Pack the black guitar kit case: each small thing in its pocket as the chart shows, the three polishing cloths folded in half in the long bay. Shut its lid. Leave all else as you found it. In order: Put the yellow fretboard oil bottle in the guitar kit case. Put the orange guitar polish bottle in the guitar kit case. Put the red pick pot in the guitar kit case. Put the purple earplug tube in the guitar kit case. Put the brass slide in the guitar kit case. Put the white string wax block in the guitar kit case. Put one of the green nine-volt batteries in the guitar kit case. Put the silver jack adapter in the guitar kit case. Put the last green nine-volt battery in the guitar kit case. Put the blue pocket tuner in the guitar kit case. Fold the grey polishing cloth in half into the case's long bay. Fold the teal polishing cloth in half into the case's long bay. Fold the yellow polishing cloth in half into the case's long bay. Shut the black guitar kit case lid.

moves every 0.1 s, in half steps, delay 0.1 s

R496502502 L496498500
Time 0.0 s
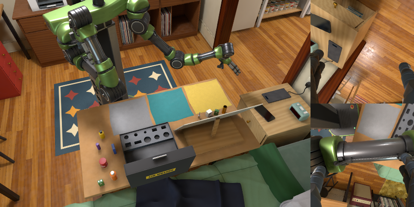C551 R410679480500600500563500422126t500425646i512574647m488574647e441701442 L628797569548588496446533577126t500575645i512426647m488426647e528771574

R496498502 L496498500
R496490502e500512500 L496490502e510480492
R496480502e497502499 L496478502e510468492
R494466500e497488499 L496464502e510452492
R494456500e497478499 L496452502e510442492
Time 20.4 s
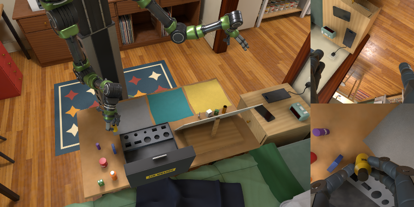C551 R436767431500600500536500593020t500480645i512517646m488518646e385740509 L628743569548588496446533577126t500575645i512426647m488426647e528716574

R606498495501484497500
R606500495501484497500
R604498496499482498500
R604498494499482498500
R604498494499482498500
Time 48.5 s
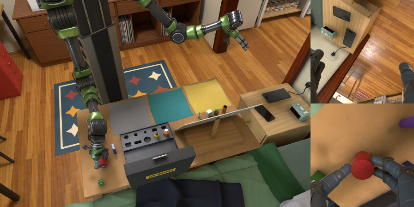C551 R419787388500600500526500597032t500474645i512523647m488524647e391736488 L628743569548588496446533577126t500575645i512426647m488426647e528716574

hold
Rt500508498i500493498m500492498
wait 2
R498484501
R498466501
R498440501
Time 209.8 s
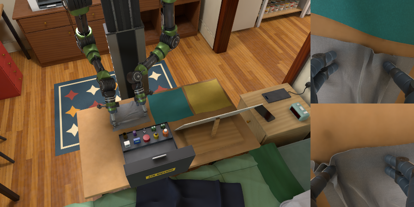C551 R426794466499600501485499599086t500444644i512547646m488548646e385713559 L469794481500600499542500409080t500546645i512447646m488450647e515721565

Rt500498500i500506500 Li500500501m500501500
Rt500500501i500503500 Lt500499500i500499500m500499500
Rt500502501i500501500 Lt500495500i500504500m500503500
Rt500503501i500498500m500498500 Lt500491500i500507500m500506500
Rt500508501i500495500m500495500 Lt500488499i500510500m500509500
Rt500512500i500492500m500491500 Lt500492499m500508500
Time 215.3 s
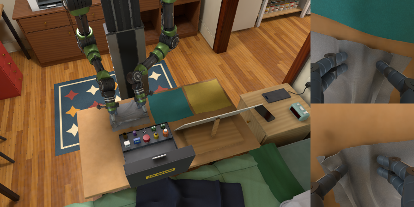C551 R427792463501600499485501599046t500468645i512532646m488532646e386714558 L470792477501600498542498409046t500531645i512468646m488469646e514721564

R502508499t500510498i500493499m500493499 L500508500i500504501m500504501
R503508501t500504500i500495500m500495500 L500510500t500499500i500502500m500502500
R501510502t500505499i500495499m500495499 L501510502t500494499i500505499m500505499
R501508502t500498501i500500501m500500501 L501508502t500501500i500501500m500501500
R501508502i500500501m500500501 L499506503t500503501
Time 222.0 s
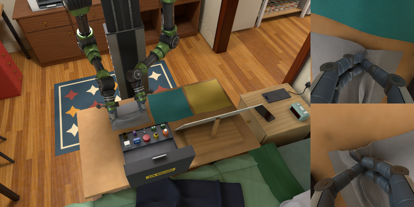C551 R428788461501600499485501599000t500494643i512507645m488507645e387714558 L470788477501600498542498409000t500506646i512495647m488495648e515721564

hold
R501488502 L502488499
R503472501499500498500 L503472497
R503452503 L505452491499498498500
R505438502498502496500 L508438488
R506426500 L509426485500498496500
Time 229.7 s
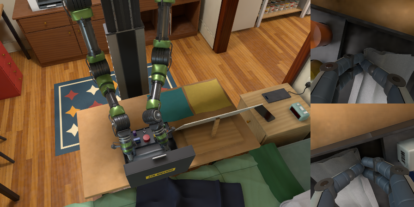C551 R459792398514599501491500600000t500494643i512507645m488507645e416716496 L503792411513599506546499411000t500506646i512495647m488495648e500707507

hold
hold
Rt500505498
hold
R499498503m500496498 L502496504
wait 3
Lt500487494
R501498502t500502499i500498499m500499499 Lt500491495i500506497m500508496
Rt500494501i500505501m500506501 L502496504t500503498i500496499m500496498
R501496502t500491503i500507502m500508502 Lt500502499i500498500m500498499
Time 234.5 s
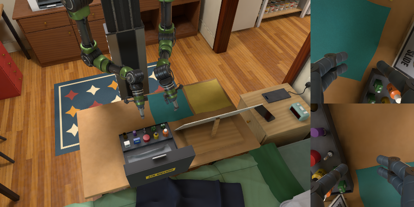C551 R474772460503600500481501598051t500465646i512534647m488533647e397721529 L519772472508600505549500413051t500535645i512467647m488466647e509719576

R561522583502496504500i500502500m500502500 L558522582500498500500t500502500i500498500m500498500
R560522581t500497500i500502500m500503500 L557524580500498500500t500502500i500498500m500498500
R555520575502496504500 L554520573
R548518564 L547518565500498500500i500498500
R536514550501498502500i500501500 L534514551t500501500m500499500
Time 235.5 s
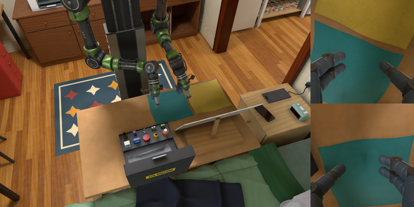C551 R492778482500600500478500598057t500462646i512536647m488537647e404721525 L536778494507600505551501414057t500538645i512463647m488463647e498714592

hold
hold
hold
R496504502 L496502502
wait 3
R498520505 L498520505498500501500
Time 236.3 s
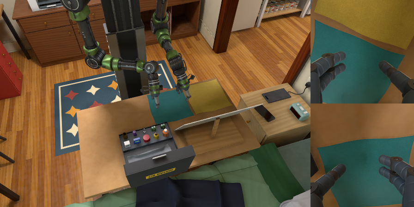C551 R492778482500600501478499598057t500462646i512536647m488537647e403721525 L536778494507600505551501414057t500538645i512463647m488463647e499714592

R497538508 L498538510497502503500
R494552511 L496554512496502506500
R494556511 L498558512496502506500
R495558509 L499558509497502503500
R498556505 L498556505
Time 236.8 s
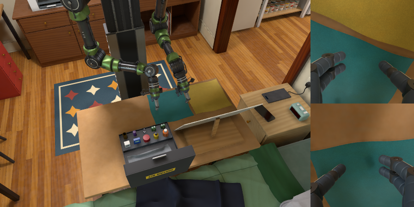C551 R491788484500600501478499598057t500462646i512536647m488537647e403721525 L535788496504600503550501413057t500538645i512463647m488463647e497714592

R500542504 L499542503
R500526504 L499528503
R499514503 L499514503
R497510503 L497510503
hold
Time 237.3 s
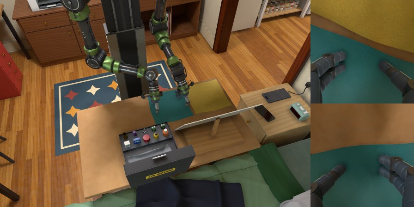C551 R491794484500600501478499598057t500462646i512537647m488537647e404721525 L535794496504600503550500413057t500538645i512463647m488463647e497714591

R499504503 L498504501
Rt500500499
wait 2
R498502505t500503500i500498500m500498500 L498502505t500497500i500502500m500502500
R499502507t500507499i500495499m500495499 L496502506t500493499i500505499m500505499
R498502510t500511499i500491499m500491499 L495502509t500489498i500509499m500509499
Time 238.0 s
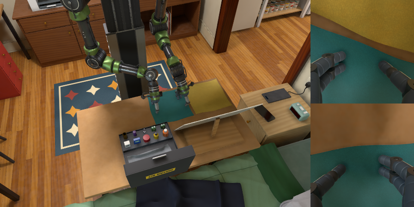C551 R491794484500600501478499598054t500464645i512535646m488535647e404721525 L535794496504600503550501413054t500535645i512465646m488465646e497714591

R498502510t500512498i500491499m500491499 L495502509t500489498i500509499m500509499
R498502510t500510498i500491499m500491499 L495502509t500490498i500509499m500509499
R497502508t500508499i500492499m500492499 L495502509t500495500m500506500
R497502508t500495502i500502501m500502501 L495502509t500505502i500498501m500499501
R495500509t500496502i500502501m500502501 L495502509t500504502i500498501
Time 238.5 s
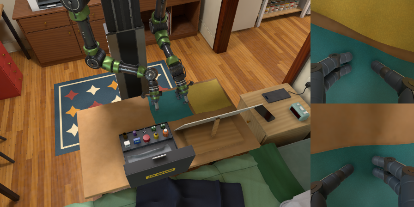C551 R491794486500600501478499598030t500477644i512524645m488524645e403721525 L534794498504600503550500413032t500524644i512475645m488475645e497713593

R496500510t500495502 L495502509m500498501
R496502510i500501501 L495502509t500501501
Rt500503500i500498500m500497500 Lt500497500i500503500m500502500
R499502507t500509498i500495499m500494499 L496502506t500492498i500506499m500505499
Rt500512497i500492498m500492498 Lt500488497i500508499m500507499
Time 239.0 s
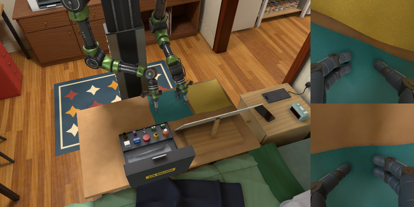C551 R490794487500600500478500598033t500474645i512525646m488525646e403721525 L534794499504600502550500413034t500526645i512475646m488475646e496713594

R498502505 Li500507499m500507499
Rt500494501i500503501m500503501 Lt500505502i500497501m500497501
hold
Lt500508502
Rt500497501m500503501
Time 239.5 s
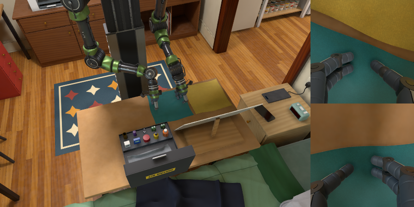C551 R490794487500600501478499598032t500474645i512524646m488524646e403721525 L534794499504600503550500413031t500524645i512475646m488476646e497713594

L499502503t500503500m500497501
hold
R499498503 L498498501m500497501
R499494503503500501500 L499494503m500497501
R499492503t500496500i500503500m500504500 L499492503503500501500t500503500i500497500m500494500
R499494503t500497500m500503500 L497494503m500497500
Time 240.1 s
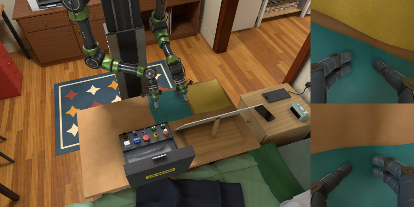C551 R490793487500600502478498598035t500473645i512526646m488526647e403721525 L534793499504600503550501413037t500527645i512474647m488473647e496713594

R498496505t500494500i500505500m500505500 L497496503t500505500i500494500m500496499
Rt500496500i500504500m500504500 L498498505i500496500m500497500
R497500508t500494500i500506500m500506500 L499500507t500505500i500494500m500495500
Rt500496500 L499502507
R497502508t500495500i500506500m500506500 L496502506t500506500i500494500m500494500
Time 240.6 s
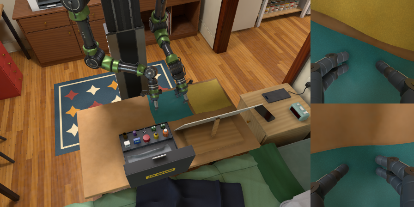C551 R490793488500600502478498598050t500466645i512533646m488533647e402721525 L534793500503600504550502413049t500534645i512467647m488467647e496713594

R499502507t500496500 L496502506m500496500
R499502507t500494500i500506500m500506500 L496502506t500506500i500494500m500494500
R499502507 L498502505
Rt500494500i500506500m500506500 L498502505t500506500i500494500m500494500
R499500507 L498500505
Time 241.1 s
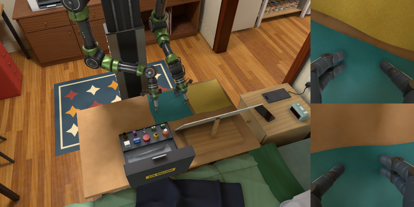C551 R490793489500600502478498598063t500459645i512539646m488540647e402721525 L533793501503600504550502413063t500541645i512460647m488460647e496712595

R499500507t500495500i500506500m500506500 L499500507t500506500i500494500m500494500
R497500508t500496500 L499502507
Rt500494500i500506500m500506500 L499502507t500506500i500494500m500494500
R497502508 L496502506t500504500
Rt500494500i500506500m500506500 Lt500506500i500494500m500494500
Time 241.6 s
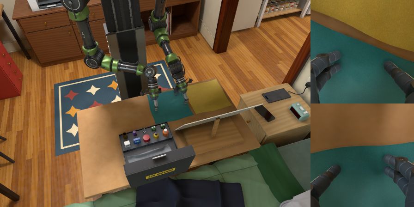C551 R489793490500600502478498598078t500452645i512547646m488547647e401721525 L533793502503600504550502413078t500548645i512453647m488453647e496712596

R499502507 L496502506t500504500
R498502505t500494500i500506500m500506500 Lt500506500i500494500m500494500
Rt500496500 Lt500504500
R497504503 L499504503
R499506503 L499506503
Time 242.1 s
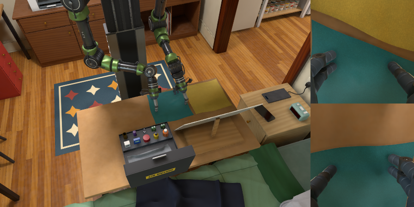C551 R489793491500600502478498598091t500445645i512553647m488554647e401721525 L533793502503600504550502413091t500555645i512446647m488446647e496712596

R499508503 L499506503
L499506503
R499506503 L499506503
R499506503 L499506503
L498506501
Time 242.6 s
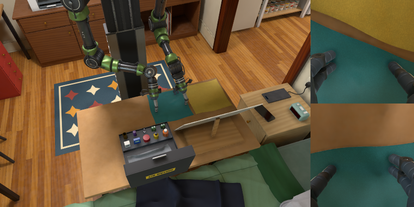C551 R489794491500600502478498598091t500445645i512554647m488554647e401721525 L533794502503600504550502413092t500555645i512446647m488446647e495712596

R499504503
L498504501
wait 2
R500502504t500502500i500499500 L498502505t500497500i500501500m500501500
R499502507t500506500i500496500m500497500 L496502506t500493500i500505500m500505500
R498502510t500501500i500499500m500501500 L495502509t500488500i500509500m500508500
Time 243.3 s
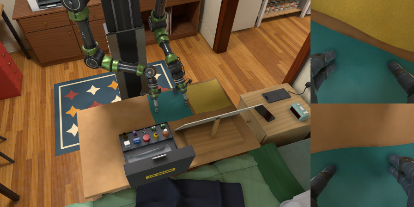C551 R489794491500600502478498598090t500446645i512553647m488554647e402721525 L533794502503600504550502413089t500553645i512447647m488447647e496712596

R498502510t500506500i500496500m500496500 L495502509t500487500i500510500m500510500
R498502510t500511500i500492500m500492500 L495502509t500487500i500510500m500511500
R497502508t500514500i500490500m500490500 L495502509t500490500i500509500m500510500
R495502509t500513500i500490500m500490500 L495502509
R496504510t500509500i500492500m500492500 L497504508i500505500m500505500
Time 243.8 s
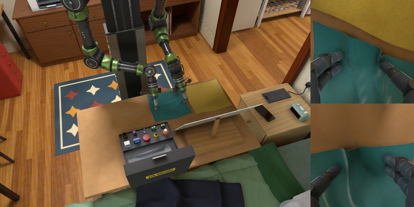C551 R489794492500600501478498598069t500457645i512543646m488544647e401721525 L532794504503600504550502413061t500538645i512461647m488459647e496711598

Rt500497500i500501500m500500499 L497504508t500500499i500501500m500502500
R498504510t500497500i500501500m500500499 L495504509t500503500i500498500m500499500
R498504510i500502500m500501500 L495504509t500505500i500496500m500498500
R498504510 L495502509t500505501i500496500m500496500
Lt500505500m500495500
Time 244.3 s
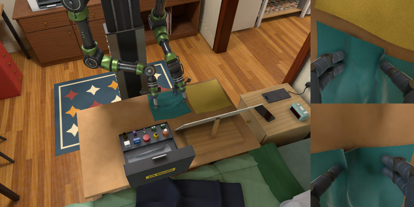C551 R489794494500600501478499598069t500455645i512541647m488542647e400721525 L531794505503600504550502413064t500541645i512459647m488461646e495710599

Lm500495500
Rt500501501 Lt500503500m500498500
Rt500502501
Lm500501500
Rt500504500i500499500m500499500 Lt500498500i500502500m500503500
R499502503507500501500i500497500m500497500 L500502500503500503500t500495500i500503500
R500500500510500502500t500508499i500494499m500494499 L501500497507500506500t500491500i500507500m500506500
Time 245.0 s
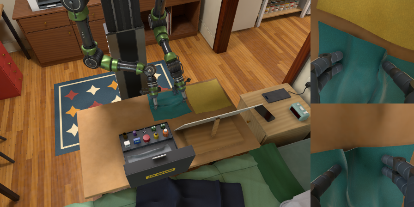C551 R489794494500600501478499598070t500455646i512541647m488542647e400721525 L531794505503600504550502413069t500544645i512458647m488458646e495710599

R500500500510500502500t500513499i500491499m500491499 L501500497t500487499i500509499m500509500
R498502501t500510499 L501500497505500502500t500490499i500507499m500507499
R498502501t500504501i500499501m500498501 Lt500489498i500508499m500509499
R498502501t500503500i500498500m500498500 L502502499t500491499i500508499m500509499
R499504498i500499501m500499501 Lt500492499i500508499
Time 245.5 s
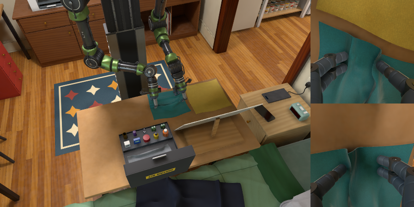C551 R489794493499600506478494597052t500464645i512533646m488533646e401721525 L531794504501600507549506413047t500532644i512468646m488467646e495711597

Rt500503500i500497500m500497500 L501502497t500493499i500507499m500507499
R499504498t500503500 L501502497t500496500i500505500m500505500
L501502497
R500504500t500507499i500495499m500495499 L501502497i500502501
R500504500t500511498i500492499m500491499 Lt500499500i500502500m500502500
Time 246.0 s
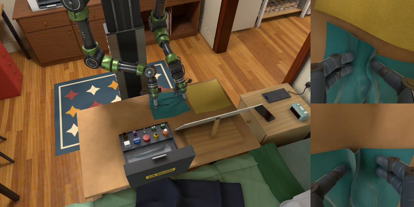C551 R489794493499600506478494597047t500467645i512531646m488531646e402721525 L532794504501600508550506413028t500523644i512477645m488477645e496712596

R499504498t500511498i500492499 L501502497t500497500i500504500m500504500
Rt500510498i500492499m500492499 Lt500496500m500504500
Rt500508499i500493499m500493499 L501502497t500493499i500506499m500506499
R500500500t500504500i500495500m500496500 L501502497t500493499i500506499m500506499
R501500497t500497503i500501502m500500502 Lt500494499i500506499m500506499
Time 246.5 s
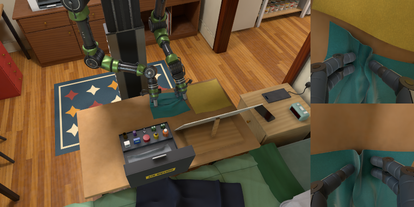C551 R489794492499600506478494597024t500480643i512521645m488521645e402721525 L532794503501600508549506413021t500519644i512481645m488481645e496712595

Rt500497502i500502501m500502501 L502502499t500495499i500506499m500506499
R499502498t500502500i500498500m500497500 L500502500t500496499i500505499m500505499
R499502498t500509497i500493498m500493498 L501502497t500496499i500504499m500505499
Rt500509497i500492498m500492498 Li500503499
R500502500t500507498m500494498 L501502497t500497500i500503500m500504500
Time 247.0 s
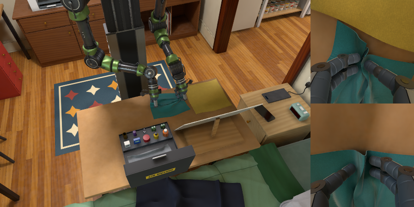C551 R489794491499600506478494597016t500484643i512517645m488517645e402721525 L533794502501600508549506413006t500511642i512489644m488487644e496713594

R500502500t500497503i500501502m500500502 L501502497i500503500m500504500
R499502498t500498503i500500502m500499502 L501502497t500497500i500503500
R499502498t500499503i500499502 Lt500497499i500504500m500504499
R499502498t500502501i500496500m500496500 L502504499t500496499m500505499
Rt500503501i500495500m500495500 L501504497i500504499
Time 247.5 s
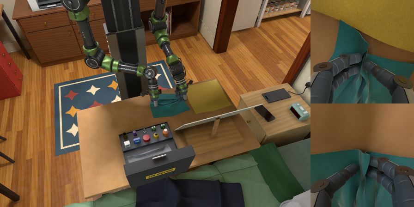C551 R489794491499600506478494597010t500486645i512515647m488513647e403721525 L533794501501600508549506413002t500509643i512491645m488489645e496713593

R499504498t500504500i500495500m500495500 L503504497t500496499
Rt500504500i500496500m500495500 Lt500495498i500504498m500506498
Rt500504500i500495500m500495500
Rt500504500i500495500m500495500 Lm500506498
Rt500505500i500495500m500495500
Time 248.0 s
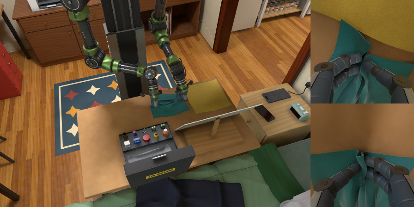C551 R489794490499600506478494597001t500490645i512509647m488507647e403721525 L534794501501600508549506413001t500509643i512491645m488489645e496713593

Rt500505500i500494500m500494500
Rt500506499i500494499m500494499
Rt500502499i500493499
Rt500507497i500494497m500493497
Rt500512495i500491496m500490496
R499506503t500515493i500489494m500488494
Ri500490495 L498504505497500497500t500499500i500502500m500504500
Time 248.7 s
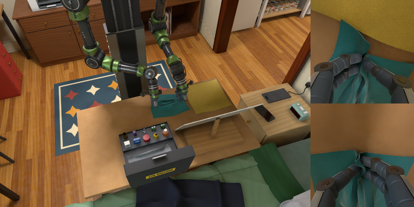C551 R489794490499600506478494597000t500491646i512505647m488504648e403721525 L534794501501600508549506413001t500509643i512491645m488489645e496713592

L494504511496500495500t500505502i500496501m500498501
Rm500489495 L493504514494500496500t500510502i500491501m500493501
L493504514494500496500t500509502i500492501
L494504511492500497500t500512502i500491501m500491501
L495504509492500497500i500495501m500493501
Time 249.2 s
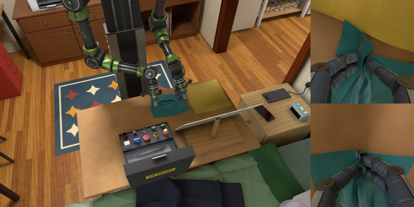C551 R490794490499600506478494597000t500491646i512505647m488504648e403721525 L533794502504600504550501413017t500517645i512483646m488483646e496712596

L495504509t500512501i500494501m500491501
L495504509t500511501m500491501
L495504509t500512500i500494500m500488501
L495504509t500509500i500495500m500487501
L496504510t500508500i500493500m500486501
